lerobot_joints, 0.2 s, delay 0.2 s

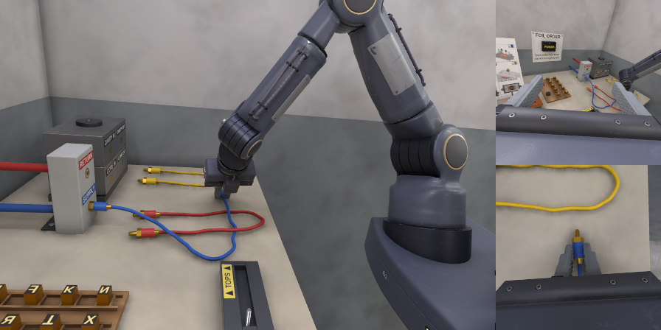R joints -14 40 -23 107 -62 46 128, 465 -356 17, 7 -57 -82, -99 -13 0, 16. L joints 37 -31 -2 141 80 68 62, 331 202 323, 80 -60 -7, -59 -80 9, 110. Torso joints 506. Base. Camera 527 353 348, -16 -93 -33, -99 13 10
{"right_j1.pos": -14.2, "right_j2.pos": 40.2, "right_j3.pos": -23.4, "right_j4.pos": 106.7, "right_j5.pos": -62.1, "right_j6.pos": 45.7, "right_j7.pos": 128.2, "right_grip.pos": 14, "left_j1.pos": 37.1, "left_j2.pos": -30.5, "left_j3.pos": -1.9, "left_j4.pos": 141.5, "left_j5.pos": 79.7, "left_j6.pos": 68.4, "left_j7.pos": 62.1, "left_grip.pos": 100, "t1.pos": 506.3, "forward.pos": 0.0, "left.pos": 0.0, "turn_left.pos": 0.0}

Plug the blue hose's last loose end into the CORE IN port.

{"right_j1.pos": -14.9, "right_j2.pos": 33.2, "right_j3.pos": -22.7, "right_j4.pos": 108.1, "right_j5.pos": -66.0, "right_j6.pos": 44.0, "right_j7.pos": 117.4, "right_grip.pos": 0, "left_j1.pos": 37.1, "left_j2.pos": -30.5, "left_j3.pos": -1.9, "left_j4.pos": 141.4, "left_j5.pos": 79.7, "left_j6.pos": 68.3, "left_j7.pos": 62.1, "left_grip.pos": 100, "t1.pos": 506.3, "forward.pos": 0.2, "left.pos": 0.0, "turn_left.pos": 0.0}
